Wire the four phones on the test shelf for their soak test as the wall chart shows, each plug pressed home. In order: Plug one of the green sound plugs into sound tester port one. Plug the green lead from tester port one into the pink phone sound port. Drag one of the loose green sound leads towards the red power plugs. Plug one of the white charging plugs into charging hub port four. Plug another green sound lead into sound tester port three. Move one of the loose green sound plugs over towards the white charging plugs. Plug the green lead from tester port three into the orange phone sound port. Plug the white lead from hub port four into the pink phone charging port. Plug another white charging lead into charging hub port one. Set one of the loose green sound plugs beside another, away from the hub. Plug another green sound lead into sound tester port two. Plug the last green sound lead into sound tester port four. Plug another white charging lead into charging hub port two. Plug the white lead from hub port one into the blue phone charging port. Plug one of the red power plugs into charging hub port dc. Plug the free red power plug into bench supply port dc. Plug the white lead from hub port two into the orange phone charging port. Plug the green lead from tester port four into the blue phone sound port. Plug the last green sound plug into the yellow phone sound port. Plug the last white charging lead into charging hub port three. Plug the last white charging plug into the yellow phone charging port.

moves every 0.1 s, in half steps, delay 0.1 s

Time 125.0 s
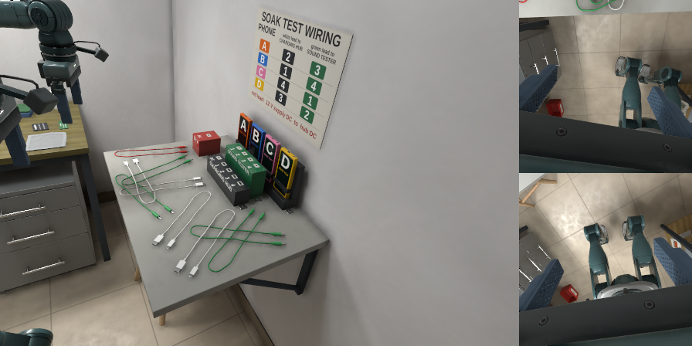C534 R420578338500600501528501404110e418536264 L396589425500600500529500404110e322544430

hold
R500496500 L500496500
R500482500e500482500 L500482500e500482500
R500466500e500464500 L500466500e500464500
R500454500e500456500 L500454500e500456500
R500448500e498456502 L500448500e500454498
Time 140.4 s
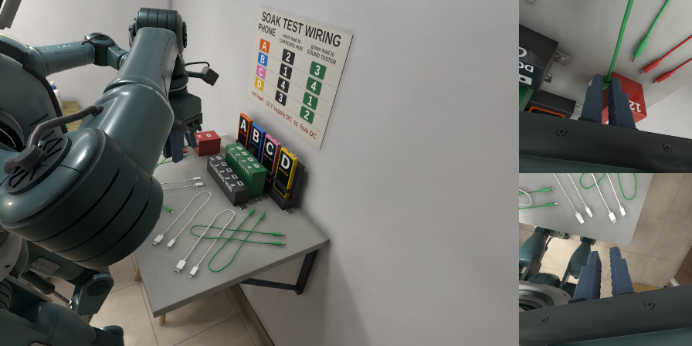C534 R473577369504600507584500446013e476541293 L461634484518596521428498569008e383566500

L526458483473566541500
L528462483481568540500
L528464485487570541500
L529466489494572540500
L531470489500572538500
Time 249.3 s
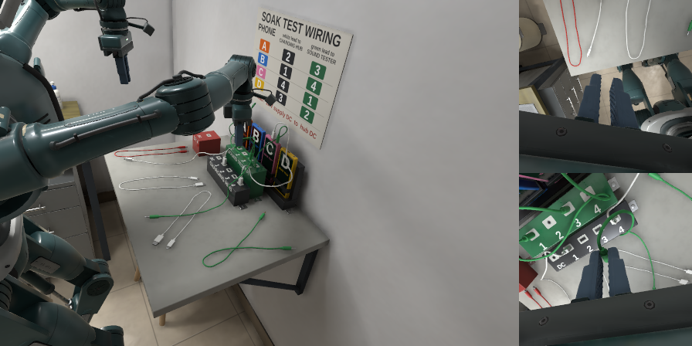C534 R503606444510599503527500404009e478551371 L415578465507600502510501401013e345538498

R512522574528466445500
R516526572533486439500
R514528558535498444500
R512530538534500451500
R510530521524500466500
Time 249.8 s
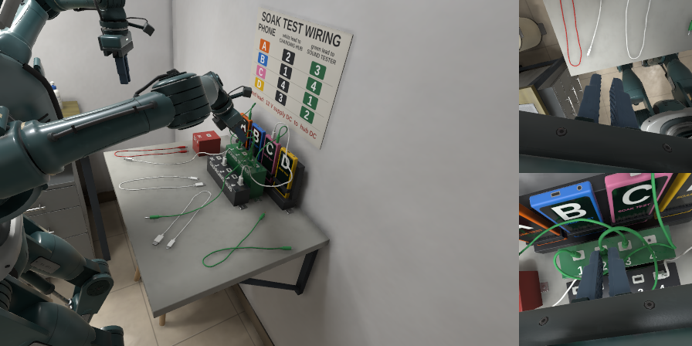C534 R506611463555578531551498414009e476550374 L415578465507600502510501401013e345538498

R509526511512500483500
R506518505
hold
R502502500500500500500
hold
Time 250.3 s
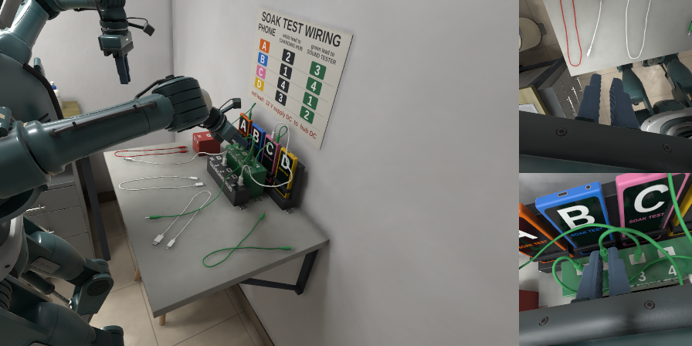C534 R508617466566564539551499414009e475553376 L415578465508600502510501401013e345538498

R500500500
R500502500
R500508500
R500512500500500502500
R500510500
R500510500
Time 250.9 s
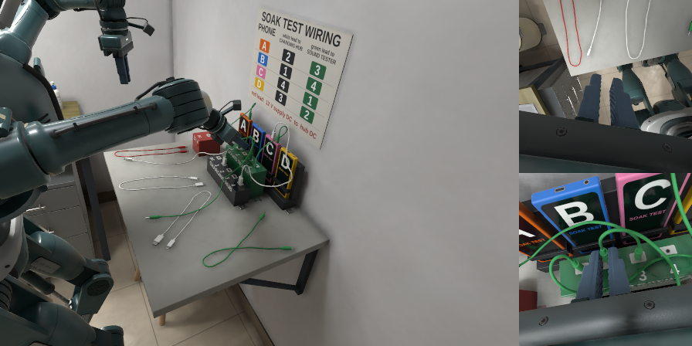C534 R508619467566565539551499414009e475554376 L415578465508600502510501401013e345538498

R500510500
R500510500
R500508500
R498508500
hold
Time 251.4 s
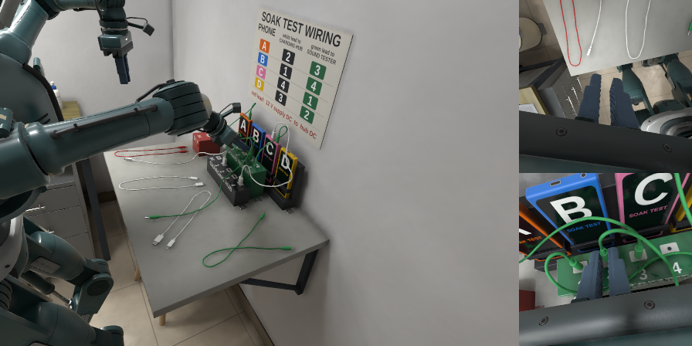C534 R508620466566564539551500414009e475556376 L415578465508600502510501401013e345538498

hold
hold
hold
hold
hold
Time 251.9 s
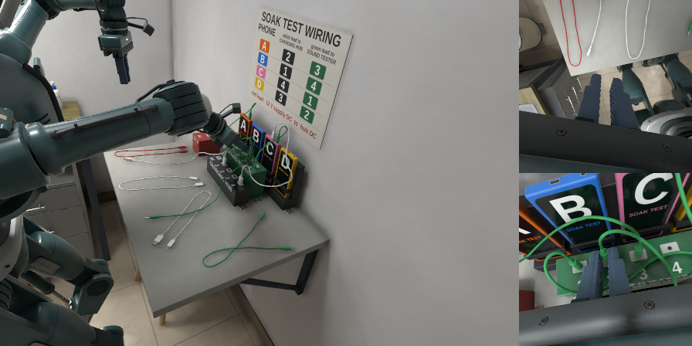C534 R508621466566564539551499414009e475556376 L415578465508600502510501401013e345538498

R498518498
R496530498
R494534497
R494536497
R496532498
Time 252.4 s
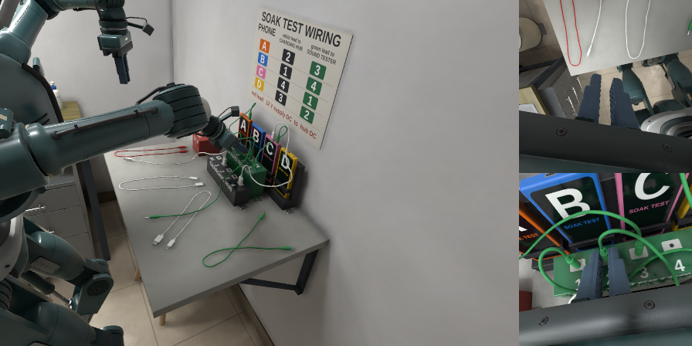C534 R508623466567562540551500414009e475557377 L415578465508600502510501401013e345538498

R498530498
R500520500
R500508500
R500502500
R500498500
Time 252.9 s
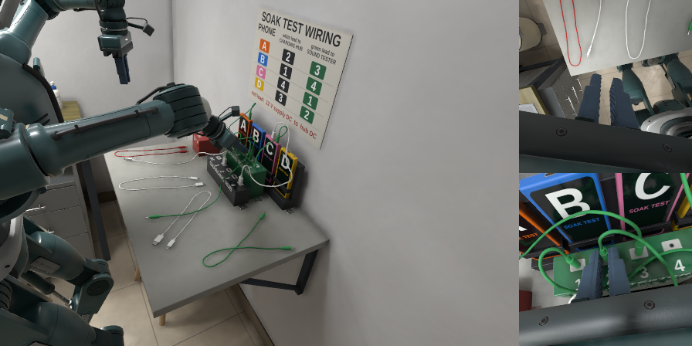C534 R508623466566564539551499414009e475557377 L415579465507600502510501401013e345538498

hold
hold
R500498500500500500510
R500498500500500500509
R491492493
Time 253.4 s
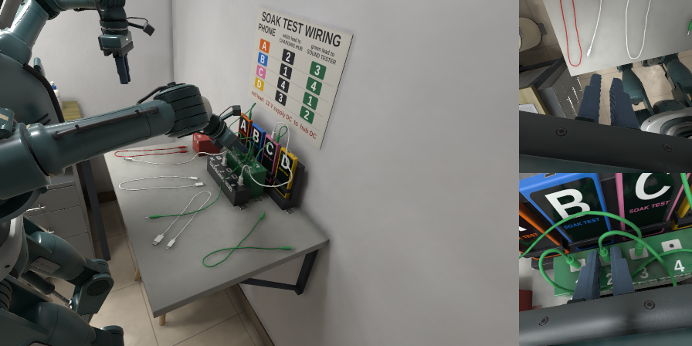C534 R508623466566564539551499414018e475557377 L415578465508600502510501401013e345538498

R480482482500502500500
R468462462497508506500
R464448444492518513523
R480452429489544525500
R501464424488570535500
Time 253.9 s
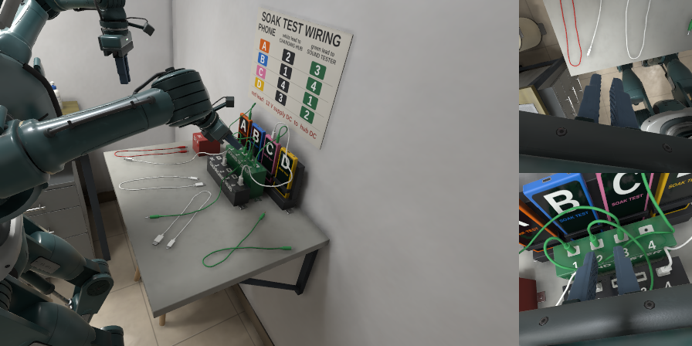C534 R502614457565570530542500409025e476549372 L415578465508600502510501400013e345538498

R513474419492584539500
R520482416497586540500
R524490414504584539500
R528496417508584537500e522506466
R531502419514584534500
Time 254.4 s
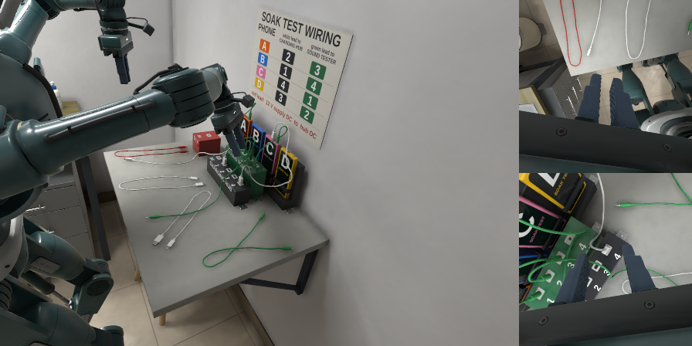C534 R506608434539591487466501406041e478547369 L415578465508600502510501401013e345538498

R533510421519584528500
R535522423523582525500
R537530426528580521500
R538536430532580518500
R540540434533582512500
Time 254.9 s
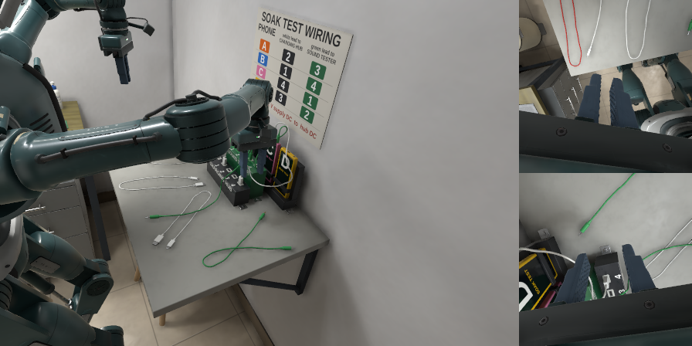C534 R515613413504600493409501458041e487552349 L415578465508600501510501401013e345538498

R539546436534582506500
R539550440534582500500
R539550444535582496500e496520395
R536552448533584490500
R533550455532584484500
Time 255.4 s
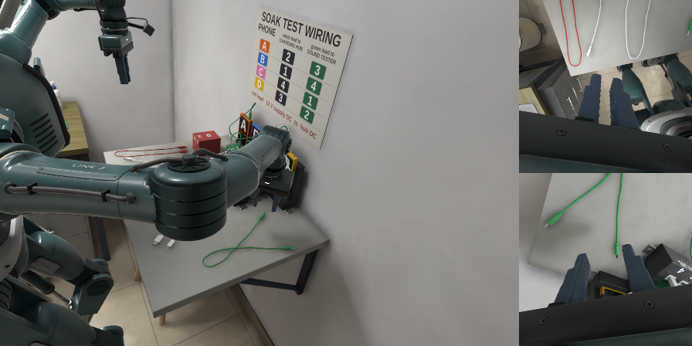C534 R526627396509597523406501534041e490559319 L415578465507600501510501401013e345538498

R531548461531582479500
R525542471525580477500e491548457
R521536478521578474500e496566479 Le500500500
R520532484517574474500e501556506
R519526492513566473500e508538533
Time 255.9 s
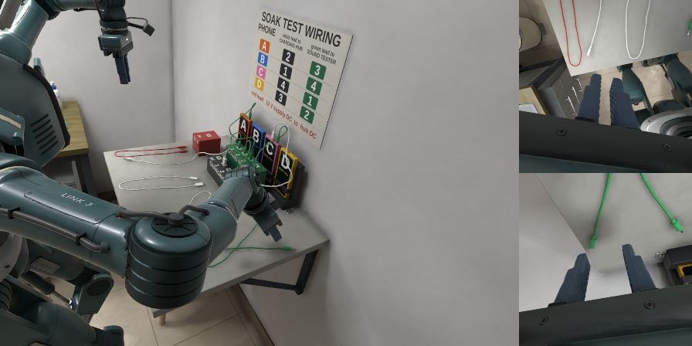C534 R533639387549584523455501589041e487570305 L415578465508600502510501401013e345538498

R514526498508546481500
R510524501503522490500
R506518499500508496500
hold
hold
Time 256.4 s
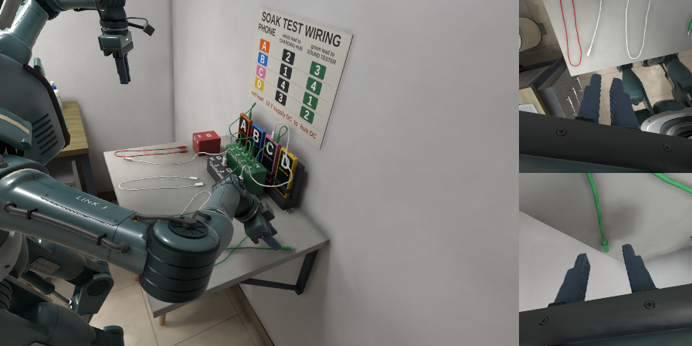C534 R535645386563577511483501598041e489577311 L415578465507600502510501401013e345538498

R502502502500500500479
R516508502500504500500
R528516503500506500500
R534520504500506500500
R534520506500506500500
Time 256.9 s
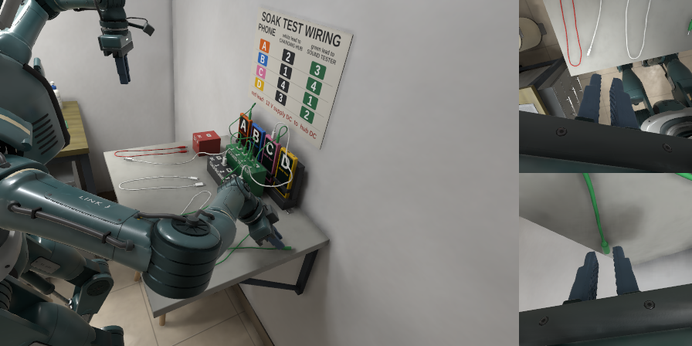C534 R539647387564577509485501599020e489578313 L415578465508600502510501401013e345538498

R522520504500504500500
R508520501
R502512498
R500506500
hold
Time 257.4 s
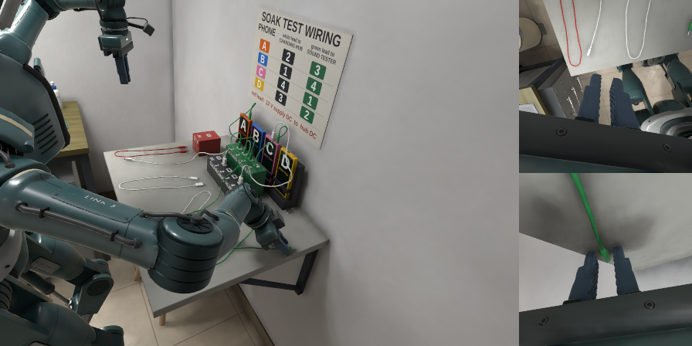C534 R543651387564576507488501599020e490581317 L415578465508600502510501401013e345538498

hold
R500504500500500500480
hold
hold
hold
hold
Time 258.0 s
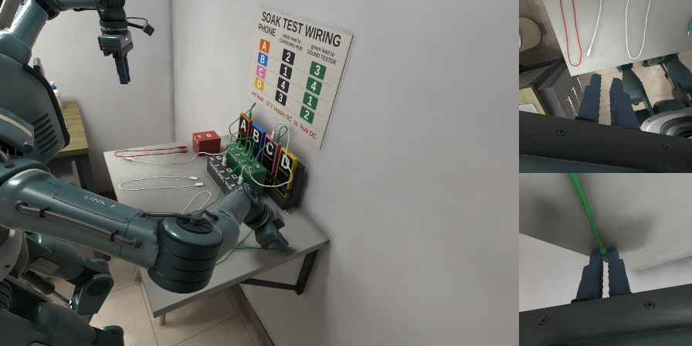C534 R543651387564576507488501599008e490581317 L415578465508600502510501401013e345538498

hold
R498486502
R495464506500498500500
R485434510500484500500e500462478
R470416515500464500500e495452455
R457414521500444500500e489452440
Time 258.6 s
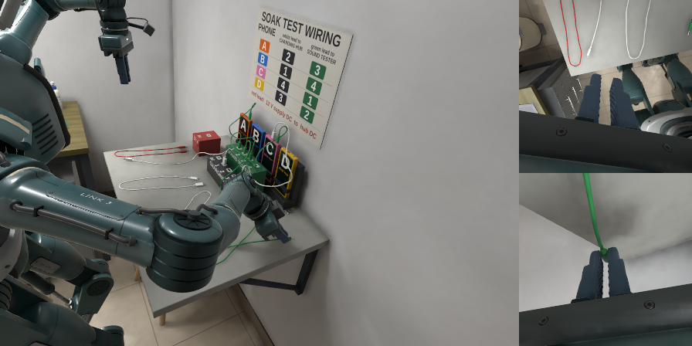C534 R541641389563576513479501598008e490577314 L415578465507600501510501401013e345538498

R451422527500430500500
R448432530500424500500
R446438532500422500500
R448448536500420502500
R449456539500422502500
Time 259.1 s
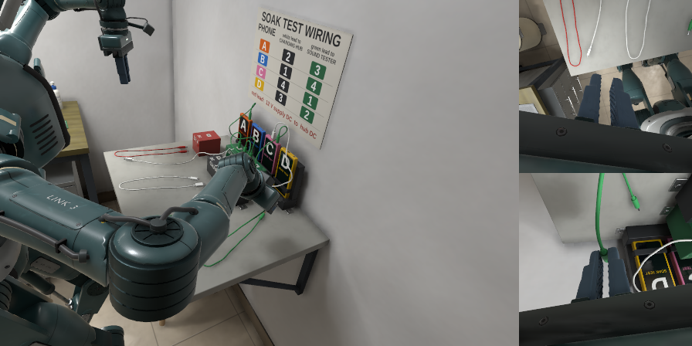C534 R527622397542577549423501564008e485567300 L415578465508600502510501400013e345538498

R453460541500422500500
R453464543496422500500
R454468547490422501500
R456472549486420500500
R458474550482420498500e523486595
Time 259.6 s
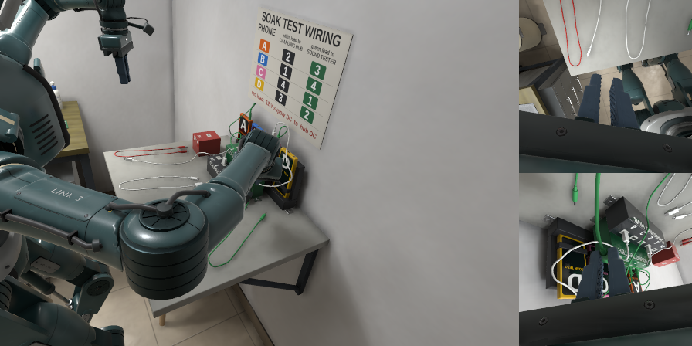C534 R515612409498580560400501496008e487564304 L415578465508600502510501401013e345538498

R460478550481422494500
R466480549479422490500
R471484547479424486500
R476486548480424480500
R481488546483424476500
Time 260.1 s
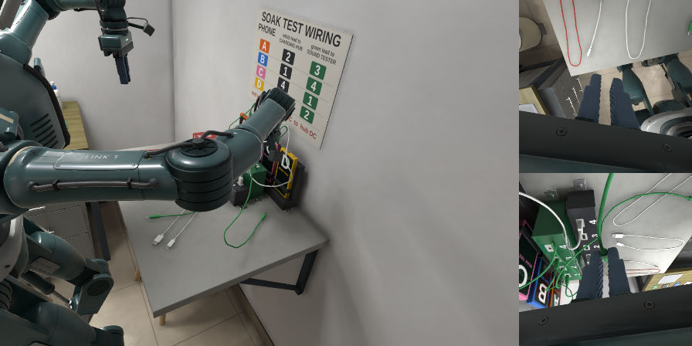C534 R505606423471591530429501430008e491561334 L415578465507600502510501401013e345538498

R487492545485426474500
R495496542487428470500
R501500540492428465500
R508502539496428461500
R516504536501428458500
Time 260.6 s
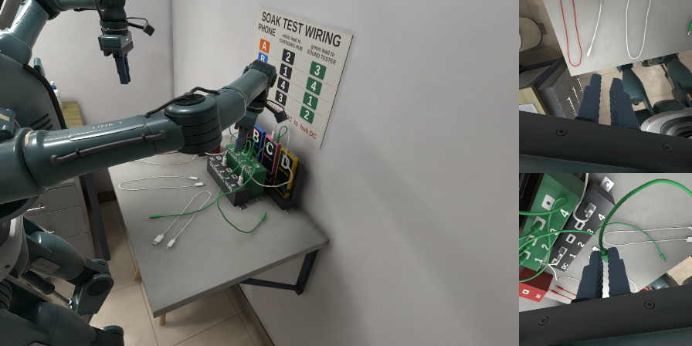C534 R503605434487599502491501400008e483556362 L415578465507600502510501401013e345538498

R520508535507430457500
R526514533513436455500e506484481
R535516532520444452500
R541522531527464443500
R543528529535486436500
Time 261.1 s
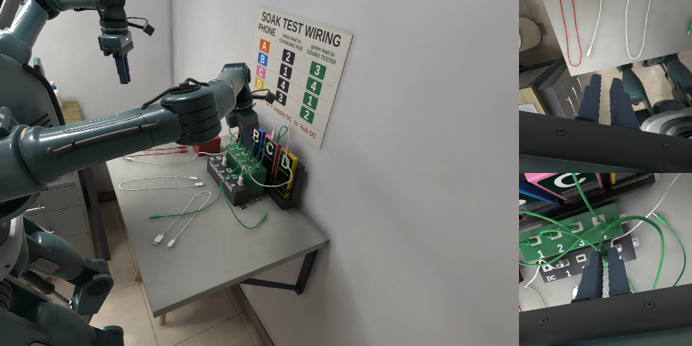C534 R511608444529594515549499413008e482552363 L415578465508600502510501401013e345538498

R536530524537496440500
R524530517532498449500
R515528512522500468500
R511524507512500485500
R506514505
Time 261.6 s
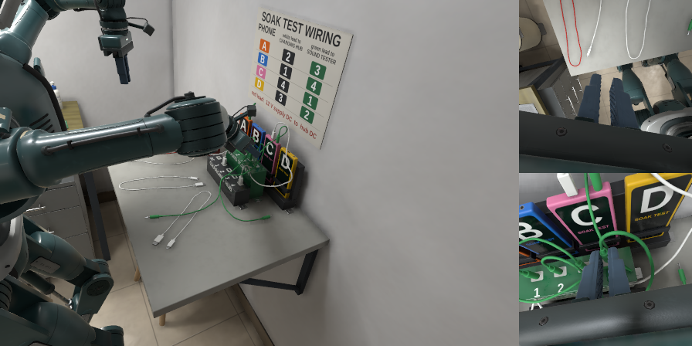C534 R518616449565566538551499414008e485554357 L415578465507600502510501401013e345538498

hold
R502500500
hold
hold
hold
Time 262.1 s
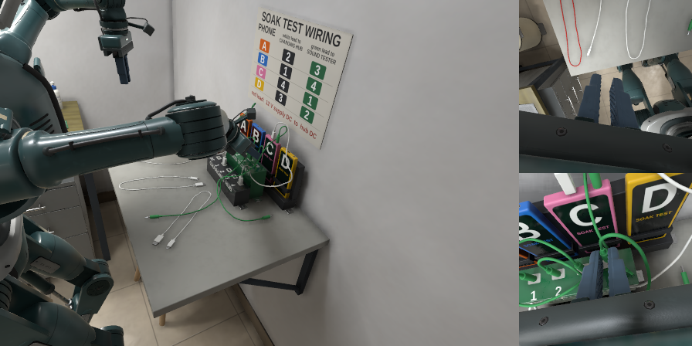C534 R519617449565565539551499414008e485555358 L415578465508600502510501401013e345538498

hold
hold
hold
R500506500
R500510502
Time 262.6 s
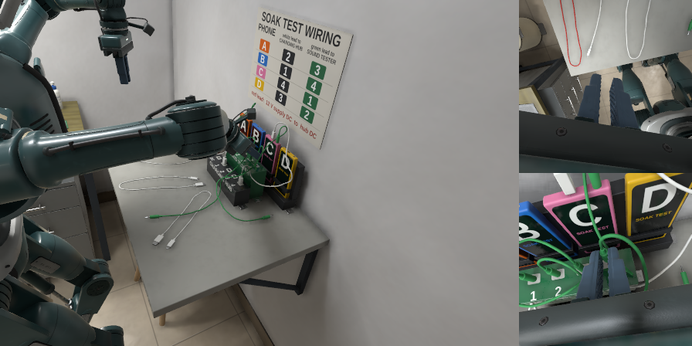C534 R519617449565565539551499414008e485555358 L415578465508600502510501401013e345538498

R500512502
R500510500
R500510500
R500510500
R498510500
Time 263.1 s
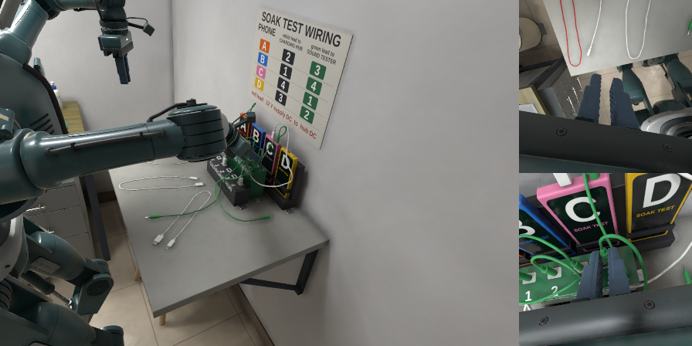C534 R519620449565565539551499414008e485557358 L415578465508600502510501401013e345538498

R498508500
R498508500500500500500
hold
hold
R498520498
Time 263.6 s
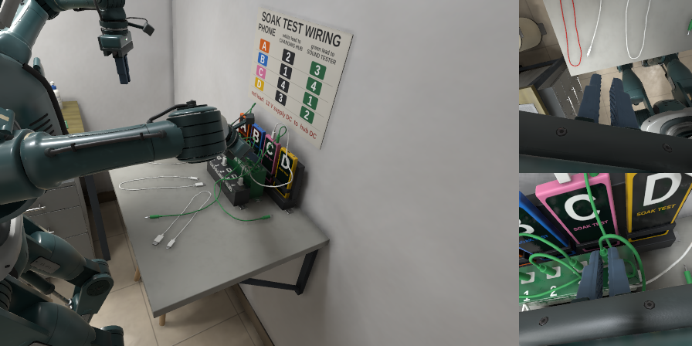C534 R519621449566564539551499414008e485558358 L415578465508600502510501401013e345538498

R496532498
R494536497
R494538497
R496536498
R498534500
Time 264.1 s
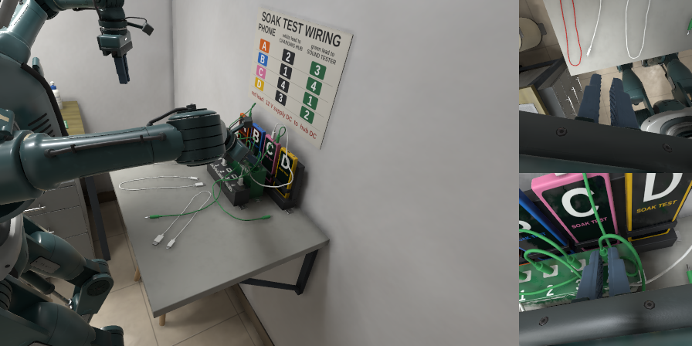C534 R519622449568562540551499414008e486560359 L414578465508600502510501401013e345538498

R500522500
R500510500
R500504500
R500500500
hold
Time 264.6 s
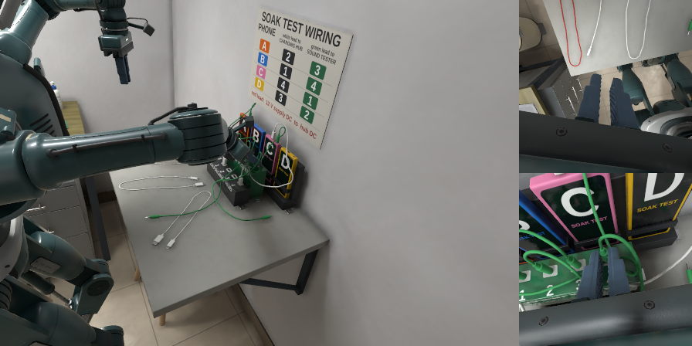C534 R519623449566564539551499414008e485559359 L415578465507600502510501401013e345538498

hold
R498510498
R496518498
R493528495
R491536493
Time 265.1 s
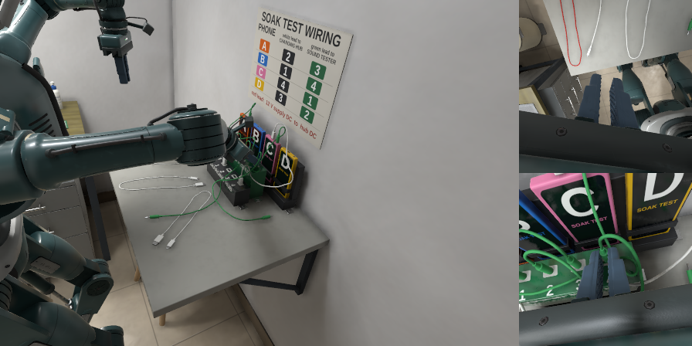C534 R519623449567563540551499414008e486559359 L415578465508600502510501401013e345538498

R493536495
R496538498
R500538500
R502538502
R500536500
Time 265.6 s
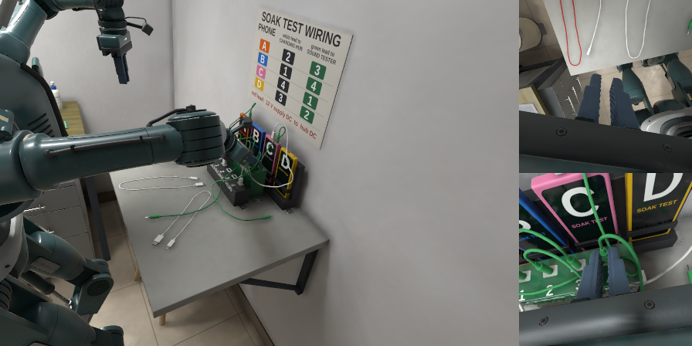C534 R519623449568561540551499414008e486560359 L414578464508600502510501401013e345538498

R494534495
R496522498
R498508498
R498502498
R498500500
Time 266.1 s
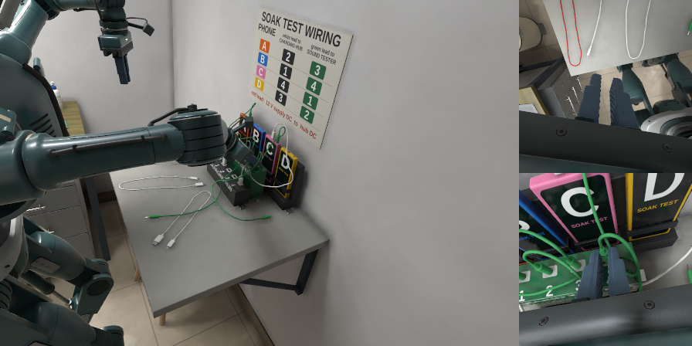C534 R519623449566564539551499414008e486560359 L415578465508600502510501401013e345538498

hold
R500498500
hold
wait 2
R500500500500500500510
R498498500500500500509
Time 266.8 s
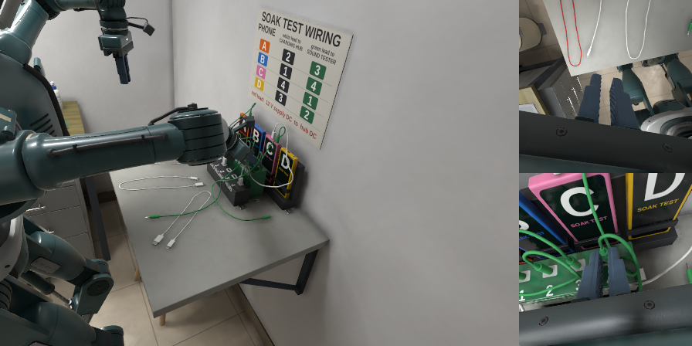C534 R519623449566565539551499414008e485559359 L415578465508600502510501401013e345538498

R491492493
R478482485498502502500
R454470477495508507500
R437464473492520515523
R438480479489548527500
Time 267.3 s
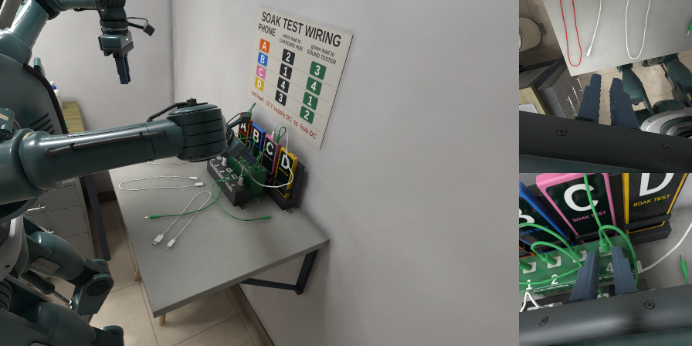C534 R513619446565567536549499413017e485555357 L415578465507600502510501401013e345538498

R441502489488574537500
R442518497493584542500
R442524499499586542500
R444526498505586541500
R446528500512586540500
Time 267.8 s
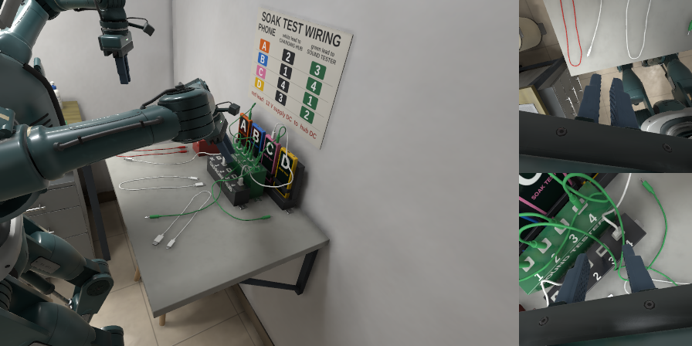C534 R497619444547588494487501401040e477557373 L415578465507600502510501401013e345538498

R448528500518586536500
R448528500525586531500
R448528500529586525500
R450526500534586522500
R452524501536586516500
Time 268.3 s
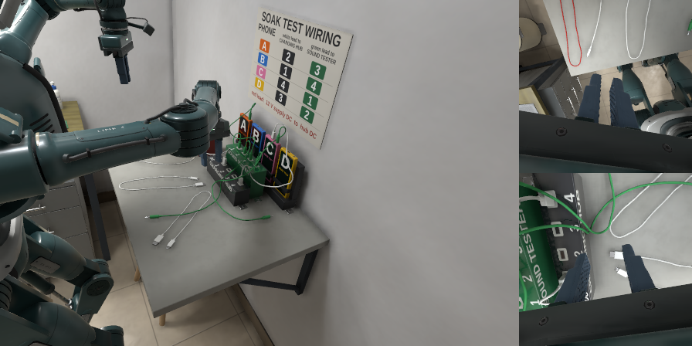C534 R482627444508599491418501442040e478567374 L415578465508600502510501401013e345538498

R454524501539588512500
R456524501540586505500
R460524499538584498500
R464524500535582494500e509526475
R470522501533582490500e498532498
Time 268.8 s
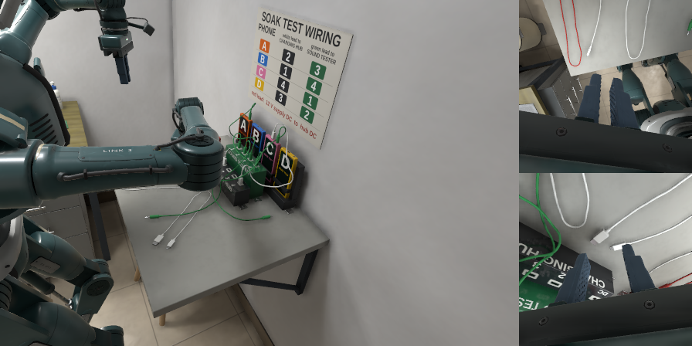C534 R470634444507597525402502520040e486573359 L415578465508600501510501401013e345538498

R478524501532582482500
R482524502531584475500
R489524505525578475500
R497524506519568476500
R504524502512546483500
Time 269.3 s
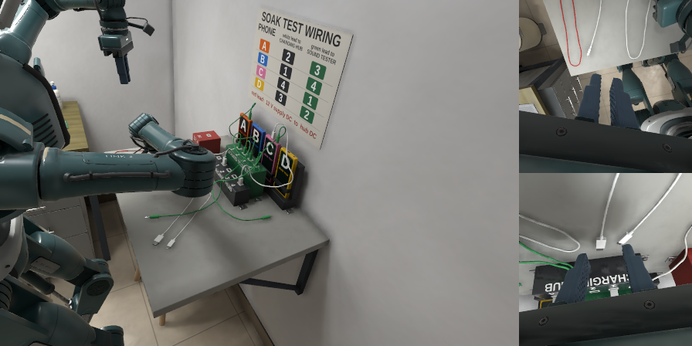C534 R464640444547582531443502582040e481582367 L415578465507600502510501401013e345538498

R506524501505520493500
R506516501502506498500
R502508502
hold
R500500500
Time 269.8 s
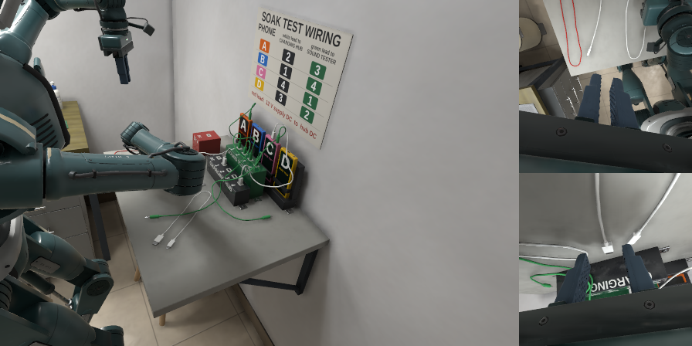C534 R465645445560576524462500592040e476587373 L415578465507600502510501400013e345538498

R500500500498500500485
R511506505
R527514511500502500500
R537520514
R538520516500502500500
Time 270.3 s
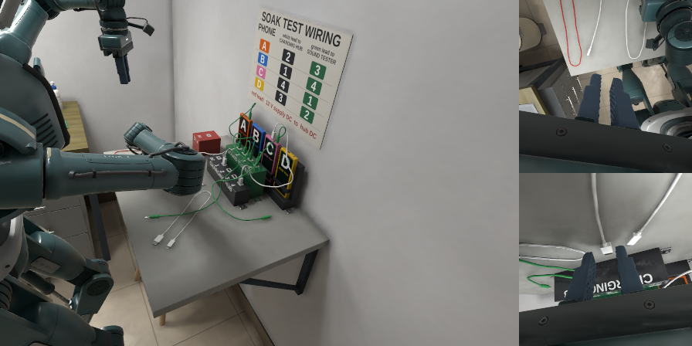C534 R467647446560577524462501593025e476588373 L415578465508600502510501401013e345538498

R529520513
R511520505
R502514500
R500506500
hold
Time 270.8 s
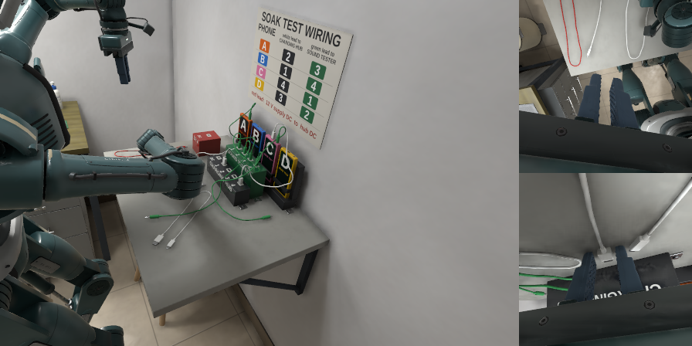C534 R473652449560577523463501593025e475590373 L415578465508600502510501401013e345538498

R500502500500500500475
hold
hold
hold
hold
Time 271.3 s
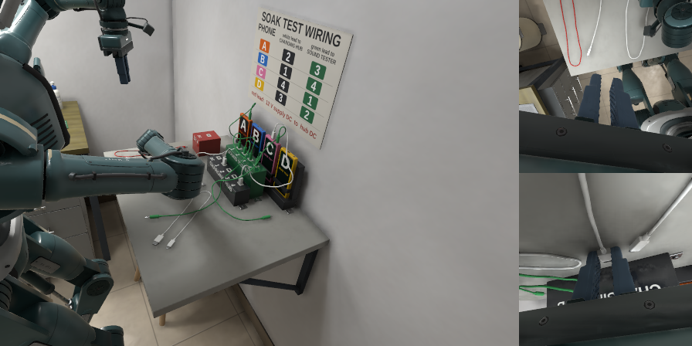C534 R473652449560576523463501593015e475590373 L415578465508600502510501401013e345538498

hold
R506486503
R513468506500498500500
R519448508500482500500
R523442509498464502500
R523452507493444509500e543450444
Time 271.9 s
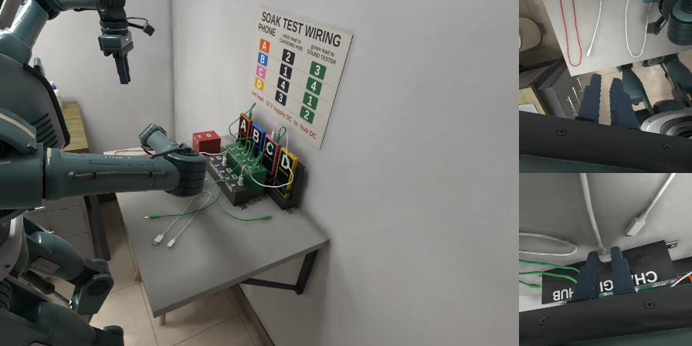C534 R476645450559576526458501591015e478586371 L415578465508600501510501401013e345538498

R518468504488430515500e542452434
R514476504482424518500
R512480503478424516500
R514482504476424513500
R514486504473426509500
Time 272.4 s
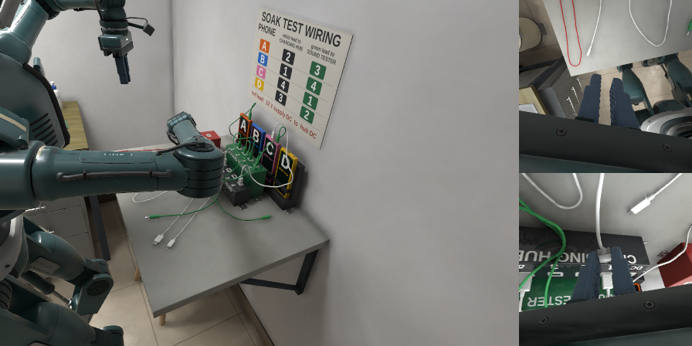C534 R481636451525587542413502549015e487574357 L415578465508600502510501401013e345538498

R512488503471424505500
R510486503470424503500
R510488501468424498500
R510488501469422492500
R512490501469424486500
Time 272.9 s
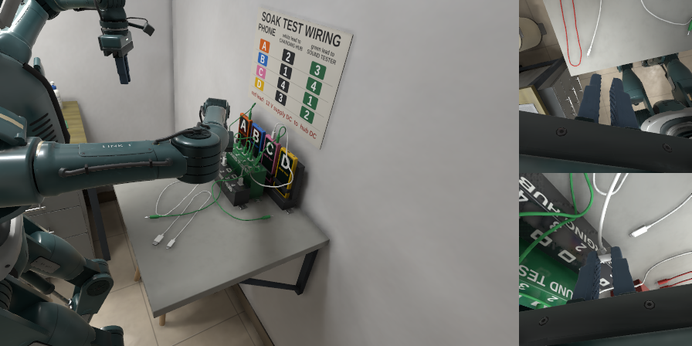C534 R484632452496597523402500480015e483571365 L415578465507600502510501401013e345538498

R514488502470424482500
R514488502472424477500
R514488502477424473500
R514488502481426472500
R514486502483428470500
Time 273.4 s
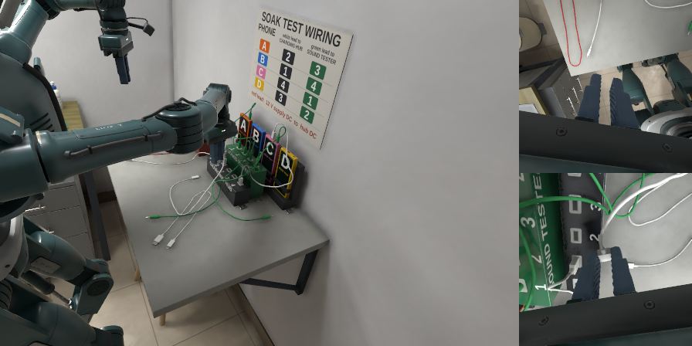C534 R487629452507600495440501420015e473567381 L415578465507600502510501401013e345538498

R514488504488426466500
R514488504492426465500
R516490502498428462500
R514490502502430462500
R514492504508432461500
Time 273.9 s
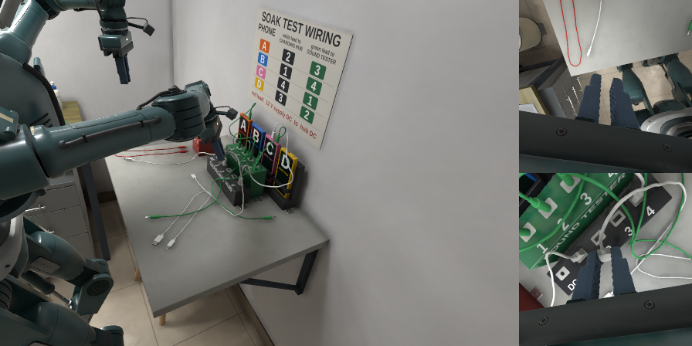C534 R491625453542591502505500400015e474560379 L415578465508600502510501401013e345538498

R514496504514436461500
R514508504517454460500
R515518506520478462500
R513524510515492476500
R509524509
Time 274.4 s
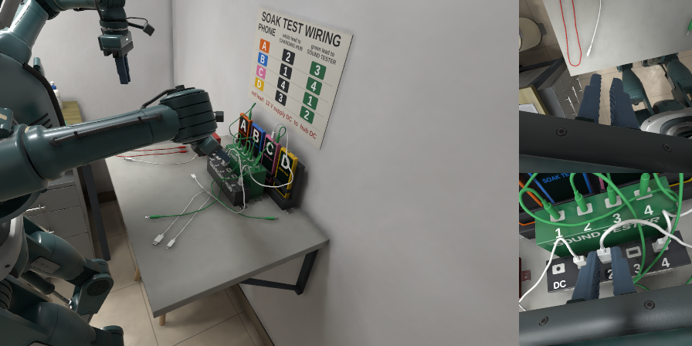C534 R496626454564567537550499414015e480556370 L415578465508600502510501401013e345538498

R507514505
hold
R500502500
hold
hold
